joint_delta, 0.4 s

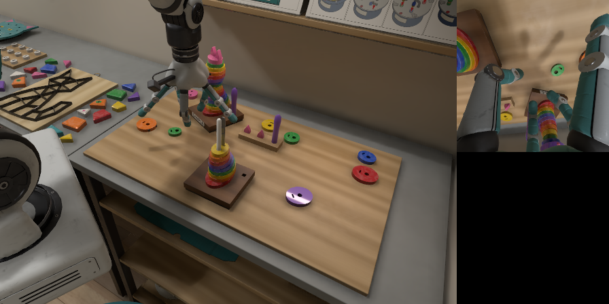R joints -27 16 118 0 44 -24, 470 209 117, 2 1 -100, 63 78 2, 57, tips 0 -39 146, 113 -37 129, 21 28 146, -21 29 146, -113 -37 129. Torso joints 677. Base. Camera 157 -409 570, 44 62 -65, 83 -56 3

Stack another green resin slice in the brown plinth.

R430586466504461483499t500504500i499500501m500501500r499500500l501500501 B500500500
